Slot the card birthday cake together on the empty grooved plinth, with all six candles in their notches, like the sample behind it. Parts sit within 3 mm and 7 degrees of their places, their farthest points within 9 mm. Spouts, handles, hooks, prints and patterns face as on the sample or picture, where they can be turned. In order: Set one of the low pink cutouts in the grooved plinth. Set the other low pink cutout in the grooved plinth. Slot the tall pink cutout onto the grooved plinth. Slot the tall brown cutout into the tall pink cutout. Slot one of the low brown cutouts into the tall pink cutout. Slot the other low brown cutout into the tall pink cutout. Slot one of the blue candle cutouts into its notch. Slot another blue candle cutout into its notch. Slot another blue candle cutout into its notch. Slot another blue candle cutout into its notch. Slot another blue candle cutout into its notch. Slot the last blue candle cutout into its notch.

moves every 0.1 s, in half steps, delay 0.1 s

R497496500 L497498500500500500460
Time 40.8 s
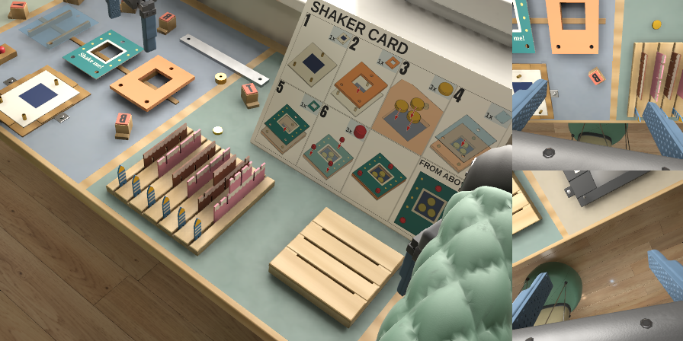C547 R561658342500600500562500421110e487602238 L454673493500600500562500421110e342636548

L501498496500500500460
L506498489500498500460
L517498473500496500460
L533498450500492500460
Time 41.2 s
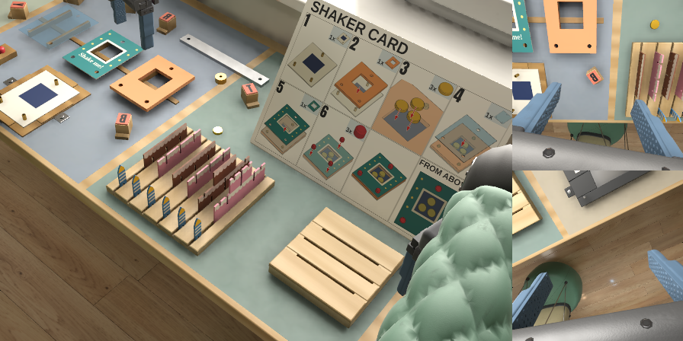C547 R561658342500600500562500421110e487602238 L455674492500600500562500422081e344636548

L547502433500490500460e579490482
L554510425500490500468e589490477
L553522422500490497500e591500474
L555534421500488497500e592508472
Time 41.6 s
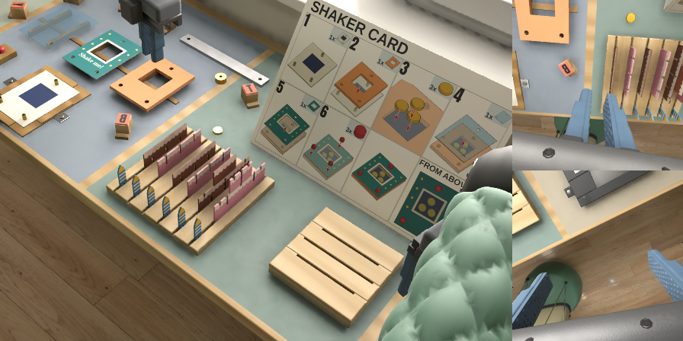C547 R561658342500600500562500421110e487602238 L467675476499600500568501427015e358634544

L552542427500488500500e591514471
L552544427498490499500e592516467
L547544430498492499500e585518466
L544542433498490499500
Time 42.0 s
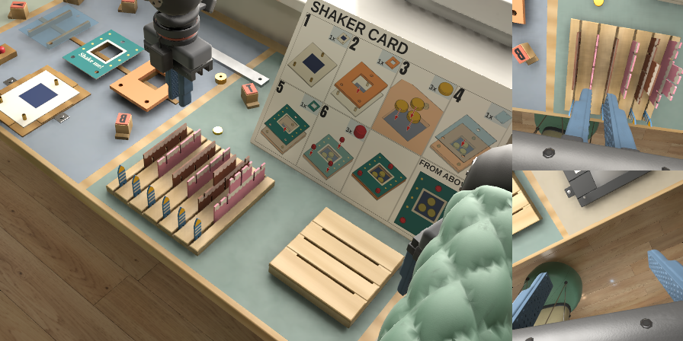C547 R561658342500600500562500421110e487602238 L479685459500600500574500432015e377635538

L540536442501492498500
L529524459501494498500
L516514474
L506506489498498499500
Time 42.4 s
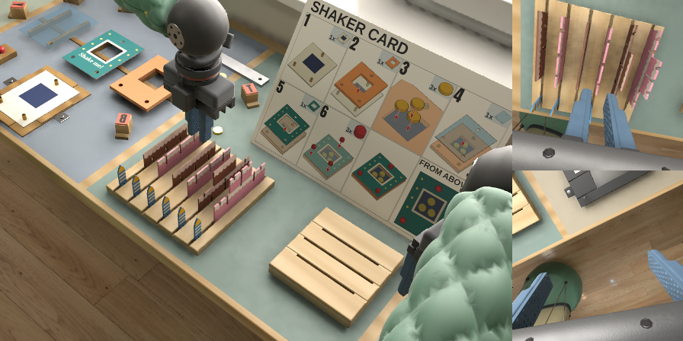C547 R561658342500600500562500421110e487602238 L487693448500600500577501437015e391637531

L500500497
hold
hold
hold
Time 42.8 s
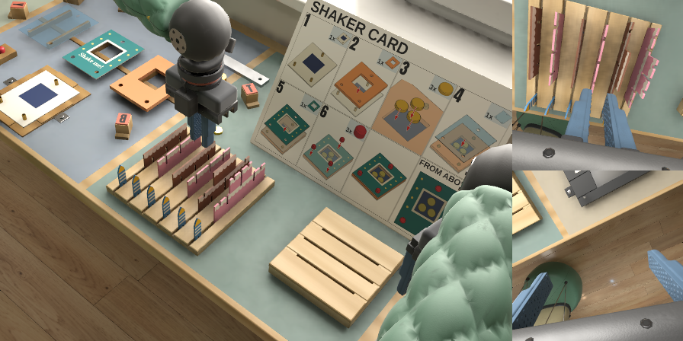C547 R560658342500600500562500421110e487602238 L487693447500600500578500437015e392638530

hold
hold
L494494501
hold
hold
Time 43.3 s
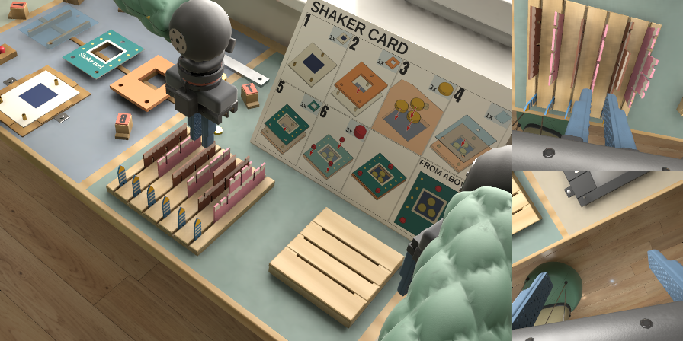C547 R561658342500600500562500421110e487602238 L487693447500600500578500437015e392638530

hold
L499506502
L497516503
L497530503
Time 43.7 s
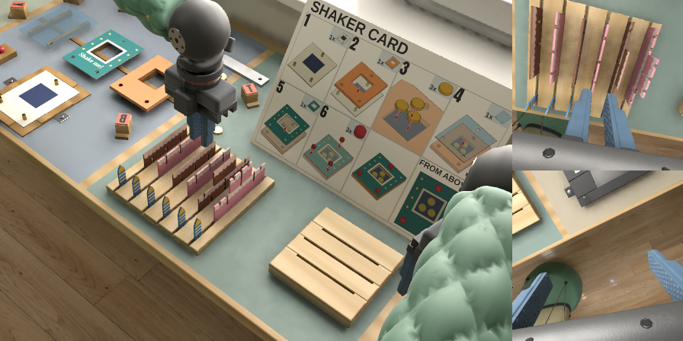C547 R561658342500600500562500421110e487602238 L487694447500600500578500437015e392638531

L497542503
L497550503e508524499
L497550503501498498500e508526499
L496548502e507530501
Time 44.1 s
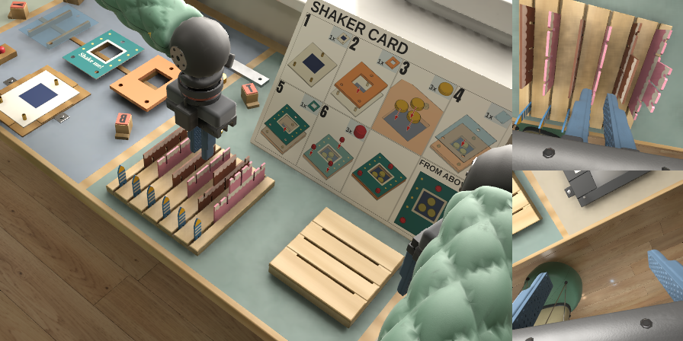C547 R561658342500600500562500421110e487602238 L487703448500600500578500437015e392643531

L496546502500500500500
L497536500
L498526499
L498514499
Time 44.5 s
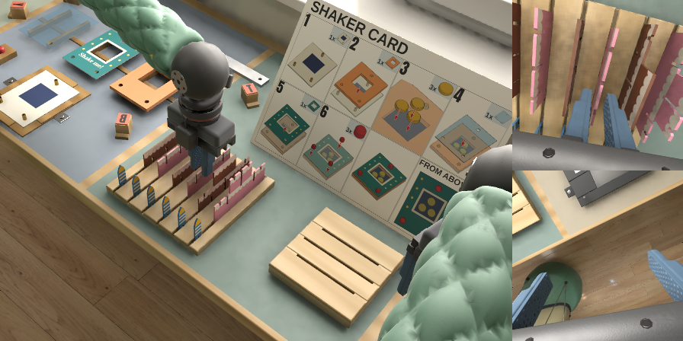C547 R561658342500600500562500421110e487602238 L487713448500600500578500438015e393648532

L497506500
hold
hold
L497496500500500500485
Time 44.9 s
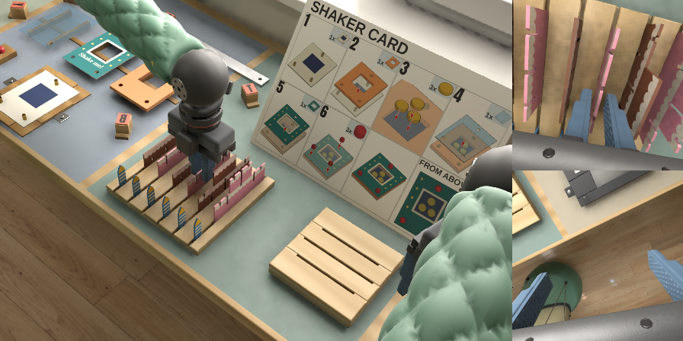C547 R561658342500600500562500421110e487602238 L487716448500600500578500438015e393649532

hold
hold
hold
hold
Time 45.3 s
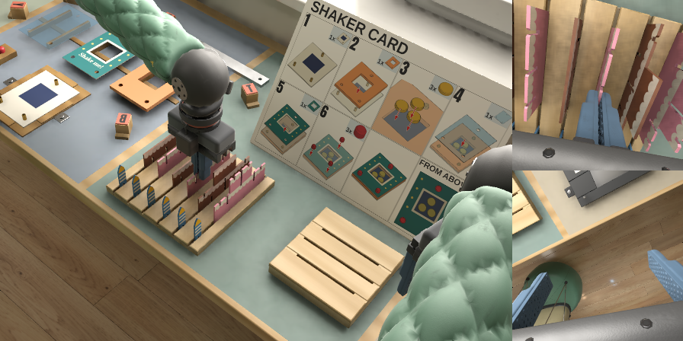C547 R561658342500600500562500421110e487602238 L487716448500600500578500438002e393649532

hold
L497492500
L497480500
L497458500
L497438500
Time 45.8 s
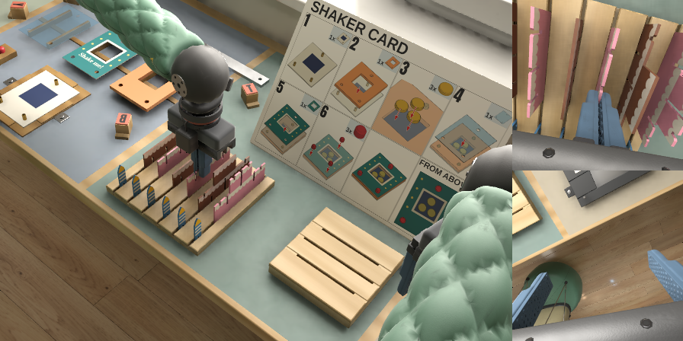C547 R561658342500600500562500421110e487602238 L487713448500600500578500438002e393649532

R496496499 L498422499
L498420499
L500428500500498500500e505466491
L503442497500496500500e509470489
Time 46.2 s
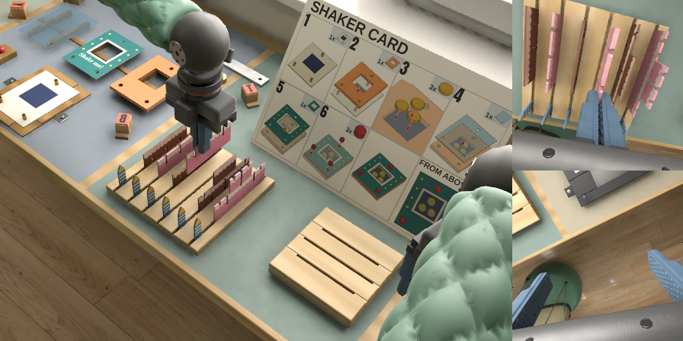C547 R560658342500600500562500421110e487602238 L487697448500600500578500438002e392641531

L514464486500488500500
L526484475500478500500
L533494465500470500500
L539496462501466498500
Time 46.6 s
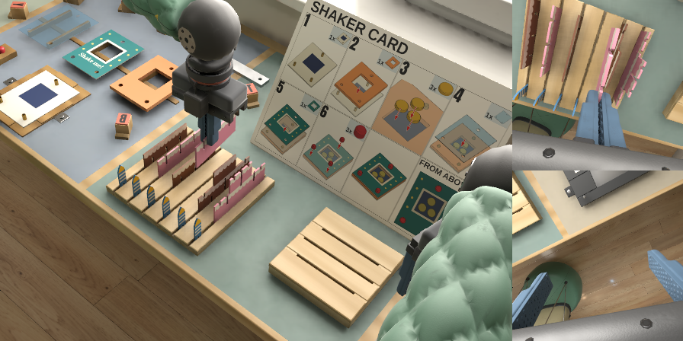C547 R561658342500600500562500421110e487602238 L492691444500600500585500448002e396636528

L541496459500464497500
L541496459498464499500
L544498459500462500500
L543498460501464498500e555494452
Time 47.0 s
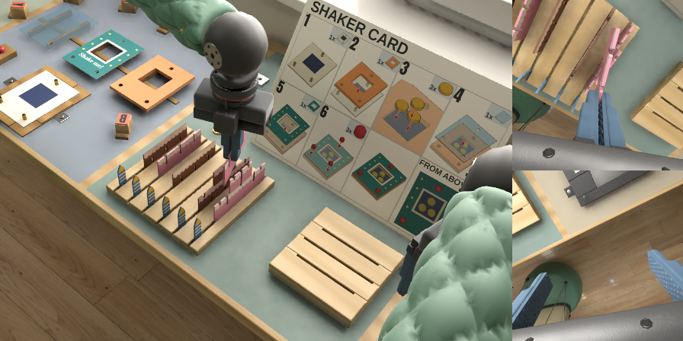C547 R561658342500600500562500421110e487602238 L501691435500600500596500473002e406634520

L543496457500464497500e552494452
L541496459498464499500e549496452
L542498462500464500500e550502451
L543496460500464500500e550500448
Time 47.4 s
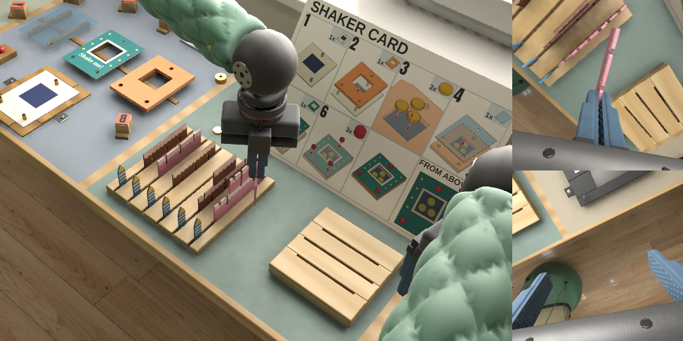C547 R561658342500600500562500421110e487602238 L511691426500600500600500501002e415632511

L543496457501464498500e549500447
L541496459500464497500e547506448
L541498459500464497500e546504447
L543498460500462500500
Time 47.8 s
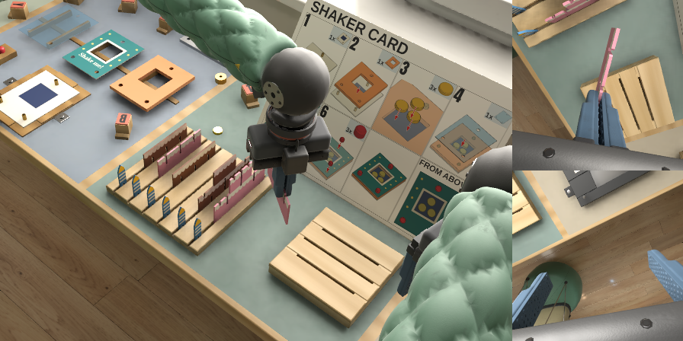C547 R561658342500600500562500421110e487602238 L521691417500600500596500529002e424630501

L540502460500464500500
L541510459500464497500
L543524460500464497500
L542538462500464500500
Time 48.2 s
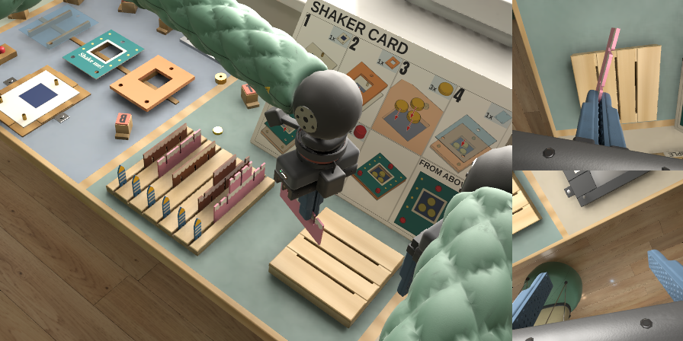C547 R561658342500600500562500421110e487601238 L531693407500600500584500554002e433630490

L538544464500468500500
L533542465500470497500
L526534475500476497500
L517524483500484500500
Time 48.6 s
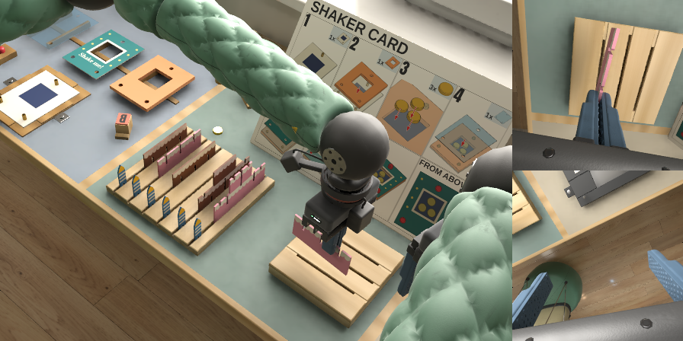C547 R561658342500600500562500421110e487601238 L539702400500600500570500571002e440635479

L508510491500492500500
L502502494501496498500
hold
hold
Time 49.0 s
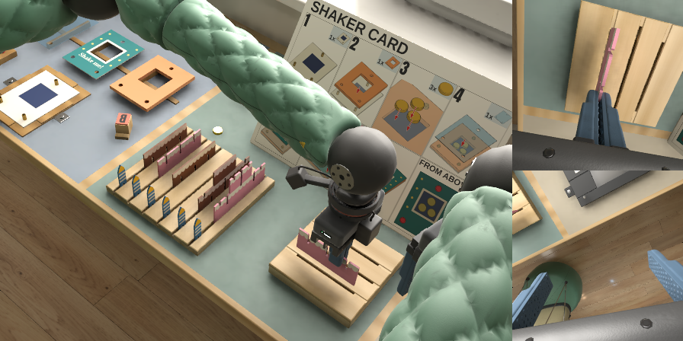C547 R560658342500600500562500421110e487601238 L542706397500600501564499577002e443637476

L497498500
hold
hold
hold
L499500502497500497500
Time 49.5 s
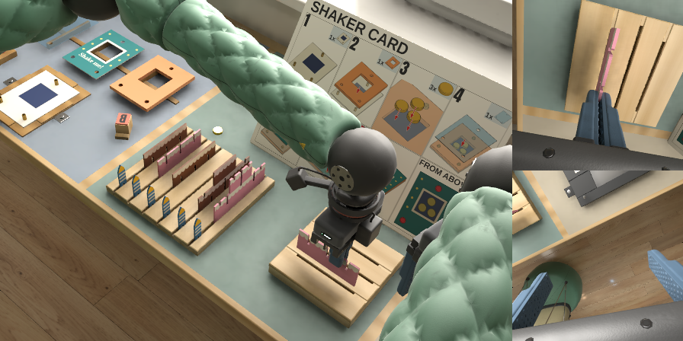C547 R561658342500600500562500421110e487601238 L542706397500600501564499577002e443637475

L499504502494500495500
L499510502494500495500
L500514500495500496500
L498512499
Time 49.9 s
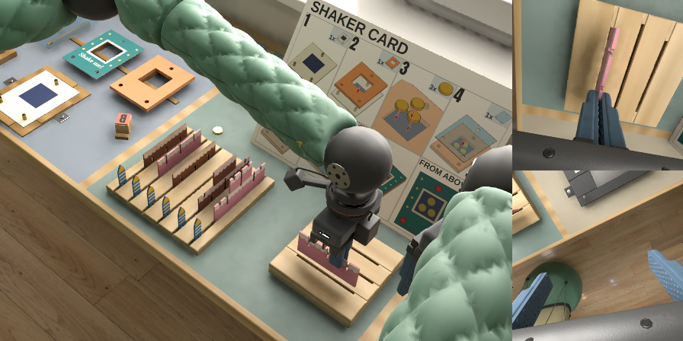C547 R560658342500600500562500421110e487601238 L542708398502600497564500577002e442639478

L497508500
L497506500
L496504502
L495502503
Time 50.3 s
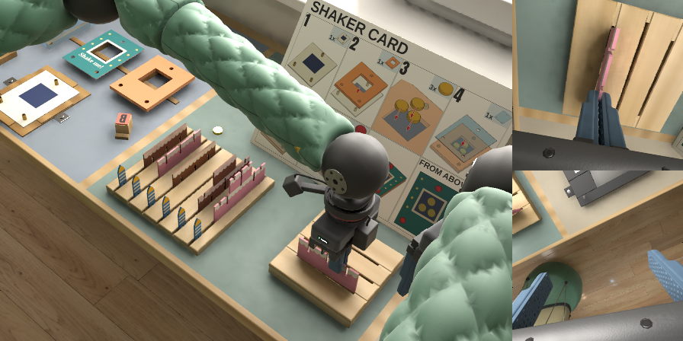C547 R561658342500600500562500421110e487601238 L543711397503600497564501577002e442641478

L493502505
L495502503
L496506502503498503500
L498510499505498507500
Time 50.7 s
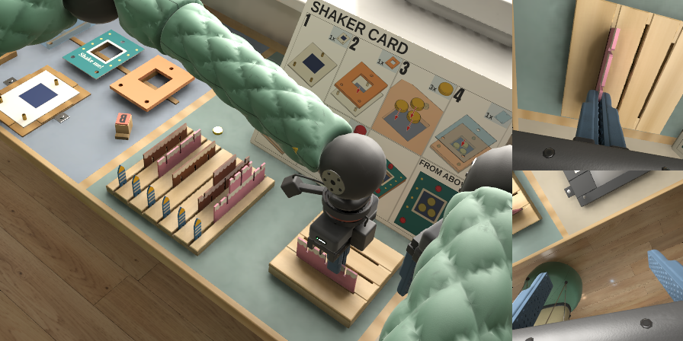C547 R561658342500600500562500421110e487601238 L542712398503600496564501577002e442641479

L500510497505500507500
L498508499
L497504500
hold
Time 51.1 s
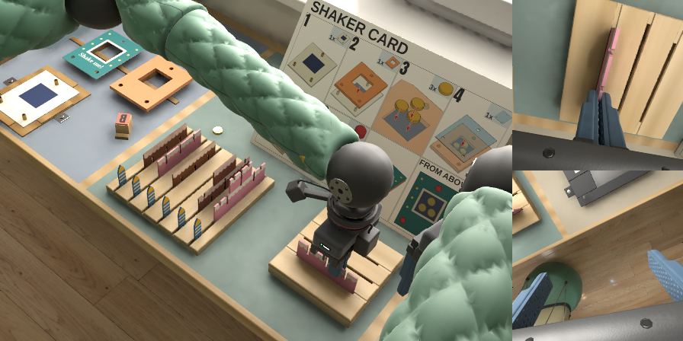C547 R561658342500600500562500421110e487601238 L543713398500600500563500577002e443641476

hold
L497500500500500500513
L497498500
L497496500
hold
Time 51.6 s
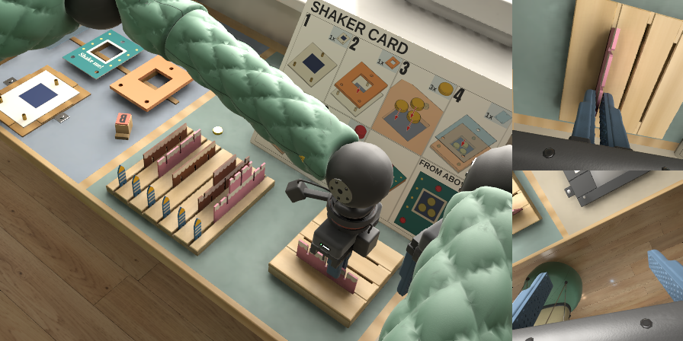C547 R561658342500600500562500421110e487601238 L543714398500600500563500577015e443641476

hold
hold
hold
hold
L497490500
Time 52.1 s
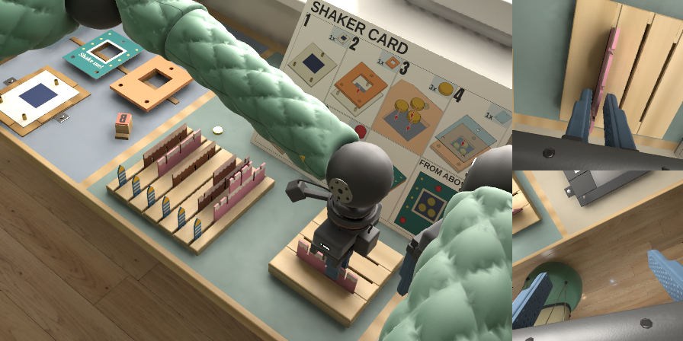C547 R560658342500600500562500421110e487601238 L543713398500600500563500577015e443641476

L497480500
L495460503500502500500
L489442507500504500500
L475440518500512500500
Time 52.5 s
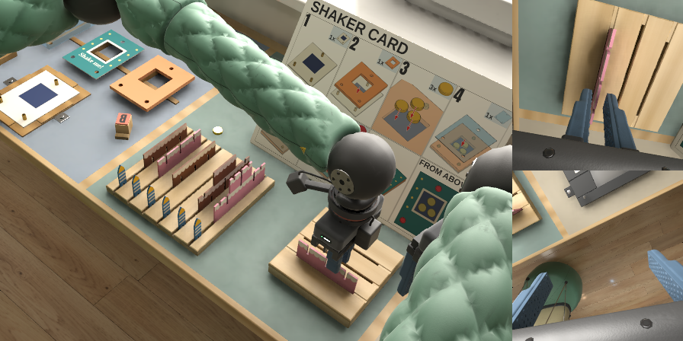C547 R561658342500600500562500421110e487601238 L542708398500600500564500577015e443639476

L462452531500522500500
L450472542500530500500
L444488547500536500500
L441496550500538500500e468504552
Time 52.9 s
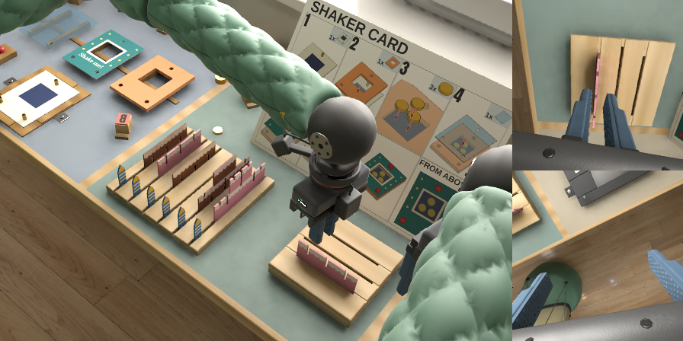C547 R560658342500600500562500421110e487601238 L534699405500600500577500564015e437634484

L441498550500536500500
L440496549500536500500
L440496549500536503500
L442496548502536501500
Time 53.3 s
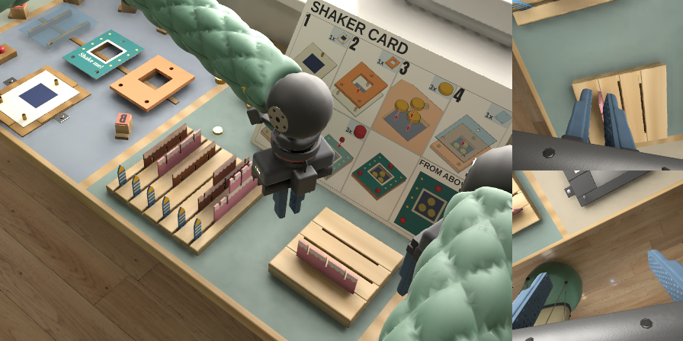C547 R560658342500600500562500421110e487601238 L521699416500600500592500539015e427633499

L442498548500536500500
L441498550500536500500
L441498550500534500500
L442496548499534502500
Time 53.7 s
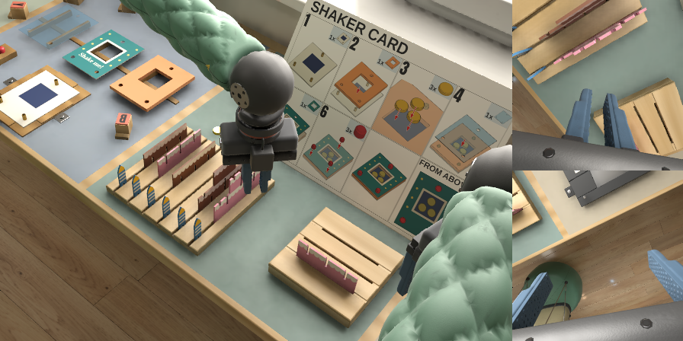C547 R560658342500600500562500421110e487602238 L508700428501600500599499512015e416635511

L442496548500536503500e453506542
L441498550502536501500
L441496550500536500500
L441498550500536500500
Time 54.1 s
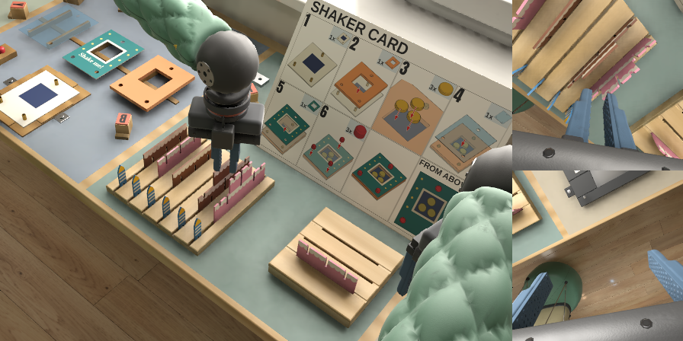C547 R561658342500600500562500421110e487602238 L498699437500600501599500488015e404635522

L441498550500536500500
L441498550500536500500
L442498548500536500500
L444500547500534500500e448512529
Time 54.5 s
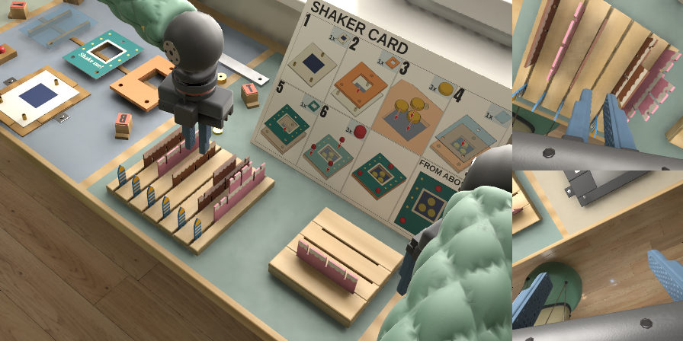C547 R560658342500600500562500421110e487602238 L485700448501600500592499461015e390638532

L451500540500530503500e454506525
L461500532500524503500
L472500521500516500500
L484498513500508500500
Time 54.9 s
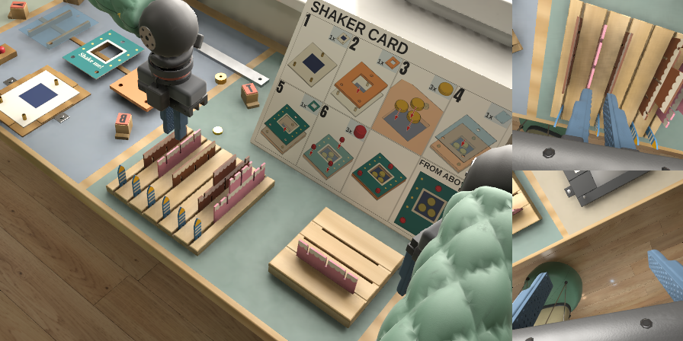C547 R560658342500600500562500421110e487602238 L474700458500600500580500440015e378639538

L492498506500504500500
L496498502
hold
hold
L497504500
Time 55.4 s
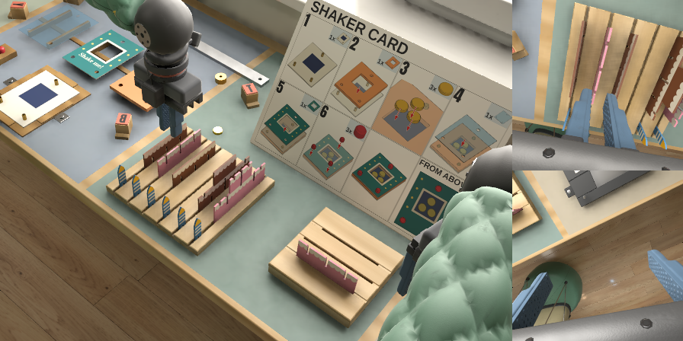C547 R561658342500600500562500421110e487602238 L473700459500600500578500438015e376640539

L497514500
L497528500
L497540500
L497544500
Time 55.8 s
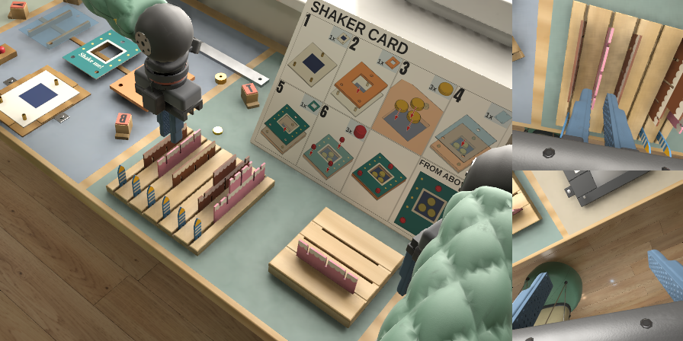C547 R561658342500600500562500421110e487602238 L473705459500600500578500438015e376642540

L497542500
L498536499
L498526499e510512498
L497514500
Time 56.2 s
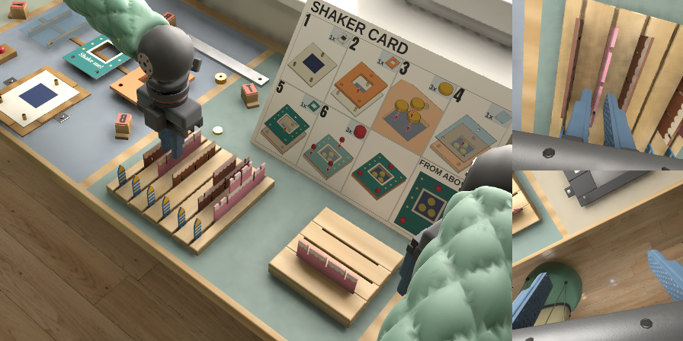C547 R561658342500600500562500421110e487602238 L473714459500600500578500438015e377647540

L497504500
hold
L497498500500500500485
hold
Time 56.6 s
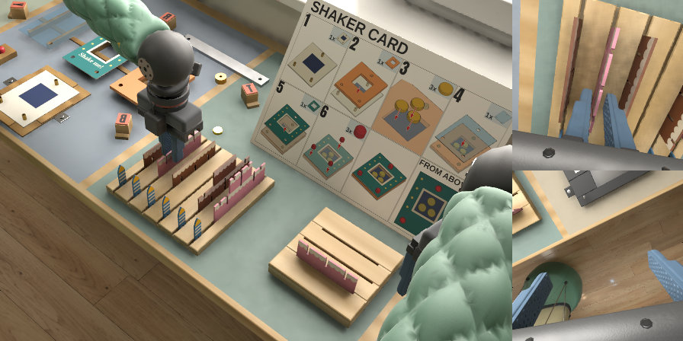C547 R560658342500600500562500421110e487602238 L473716459500600500578500438015e377648540

hold
hold
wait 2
L497490500
L497480500
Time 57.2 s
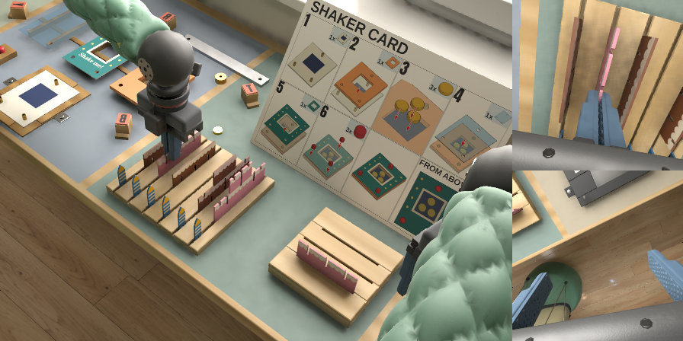C547 R561658342500600500562500421110e487602238 L473716459500600500578500438002e377648540

L497460500
L499438502
L499422502
L498416499
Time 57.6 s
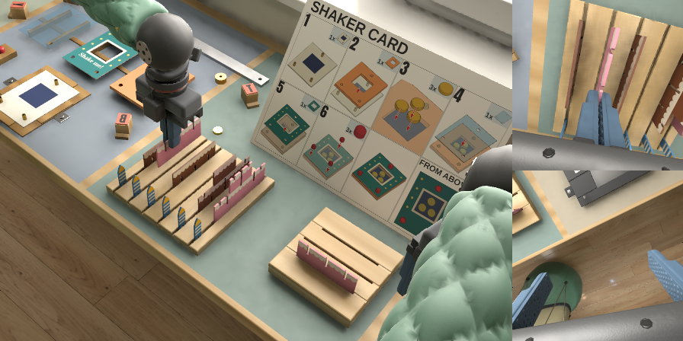C547 R561658342500600500562500421110e487602238 L473706459500600500578500438002e376644540

L500428497500498500500e508466491
L507442495500496500500e510470490
L521466486500488500500
L539482478500478500500
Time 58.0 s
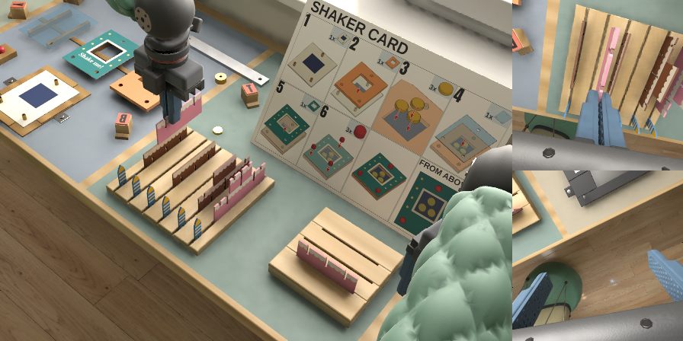C547 R560658342500600500562500421110e487602238 L475692458500600500580500440002e376636538

L552494468500470500500
L562498463500464500500
L563498461501464498500
L562496463500464497500e568494458
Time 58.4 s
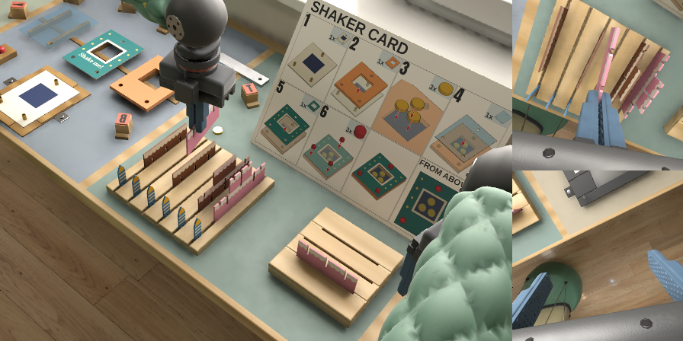C547 R561658342500600500562500421110e487602238 L485691452499600500591501458002e388634532

L562496463500464497500e568494455
L562498463500464500500e568496452
L562498463500464500500
L564496462500464497500
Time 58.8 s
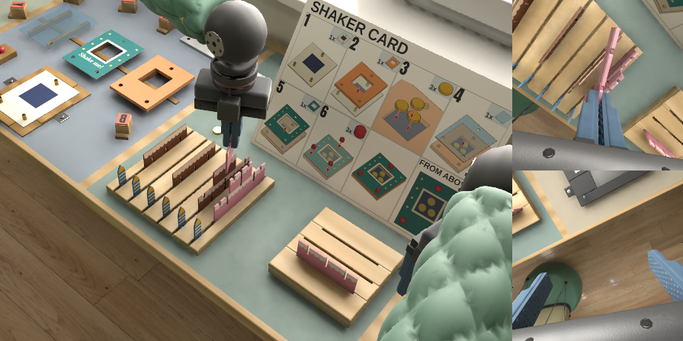C547 R560658342500600500562500421110e487602238 L501691442499600500599501488002e401631523

L564496462500464497500
L563496461500464500500
L563496461500464500500
L563498461501464498500
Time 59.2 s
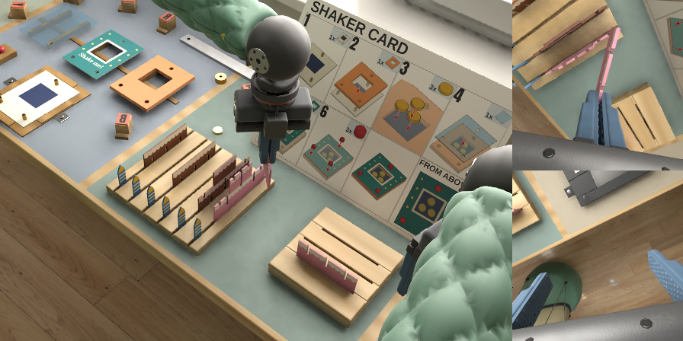C547 R561658342500600500562500421110e487602238 L516691434499600500599501515002e414630512

L563498461501462498500
L563496461500464497500
L563496461500464497500e556504432
L562500463501464498500e557506427
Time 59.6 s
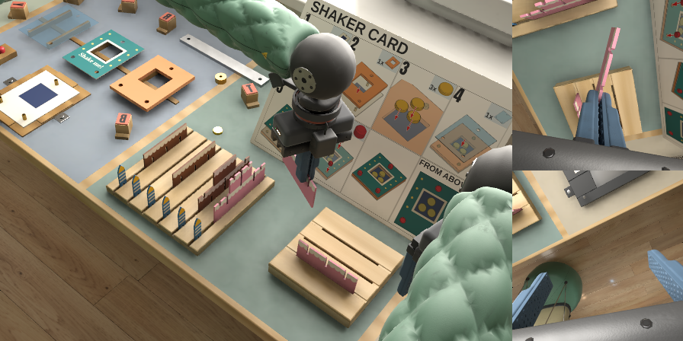C547 R561658342500600500562500421110e487602238 L531691425499600500590501543002e426630499

L562504463501464498500e555514426
L560512464498466499500e555522426
L559516466498466499500
L551518469501470498500
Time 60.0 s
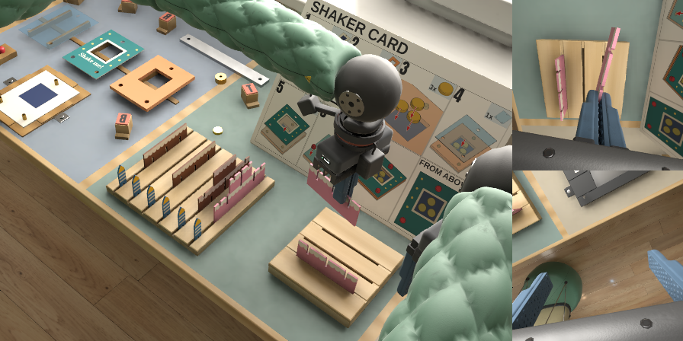C547 R561658342500600500562500421110e487602238 L545693417499600500576501565002e436631485

L539514475501478498500
L525510482501484498500
L512504492500490500500
L504500498498496499500
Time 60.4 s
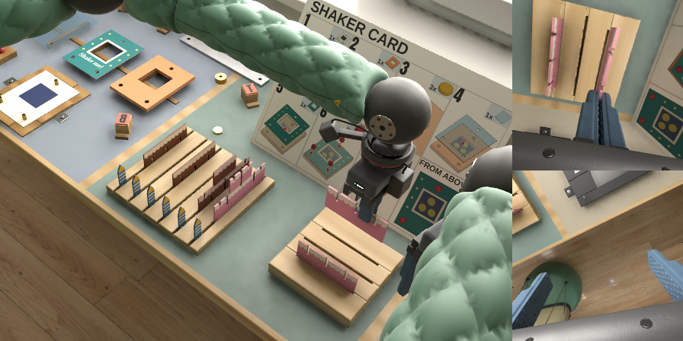C547 R561658342500600500562500421110e487601238 L554697411499600500564500577002e442633474

L500498500
hold
hold
hold
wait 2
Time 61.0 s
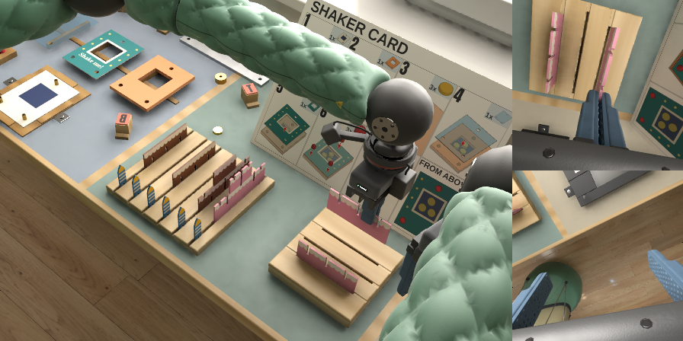C547 R561658342500600500562500421110e487601238 L554697411500600500563501577002e443634473

L497504500498500496500
L496512502497500495500
L496530502497500495500
L497544500497500495500
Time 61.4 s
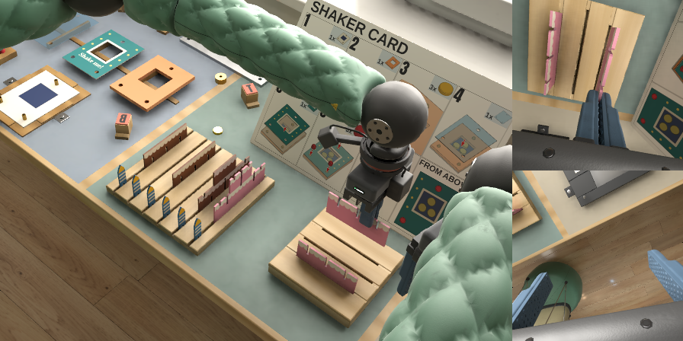C547 R560658342500600500562500421110e487601238 L554700411502600498563500577002e442635475

L497544500
L497532500
L497520500
L496512499
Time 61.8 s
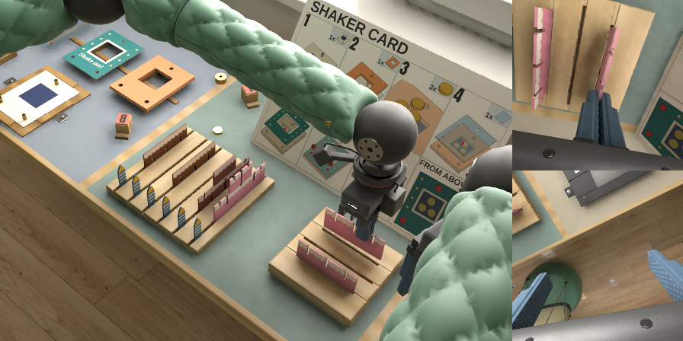C547 R561658342500600500562500421110e487601238 L554709411504600497563500577002e442640477

L497508500
L497506500
L496502502
L492502504
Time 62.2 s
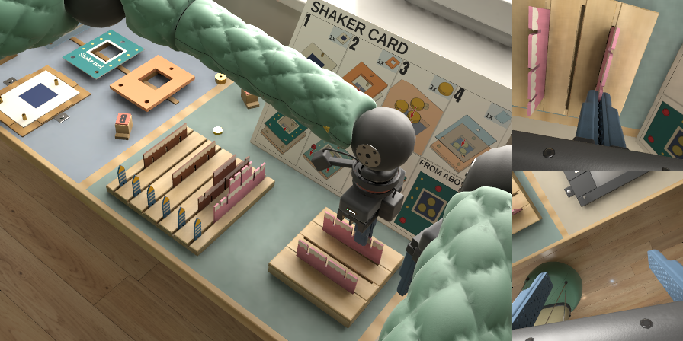C547 R561658342500600500562500421110e487601238 L554711412504600497563500577002e443642477

L493502502502500501500
L497504500502500504500
L498508499505500507500
L498510499505500507500
